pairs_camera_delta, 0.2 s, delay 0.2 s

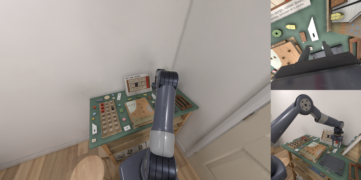R 212 27 908, 0 76 65, 96 -19 21, 46. Base. Camera 702, 0 -76 -65

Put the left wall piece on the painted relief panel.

position x=-7 y=+29 z=+46 rotation rx=+0.4 ry=+0.1 rz=+0.1 | base forward=+0 left=+0 turn_left=+0.0
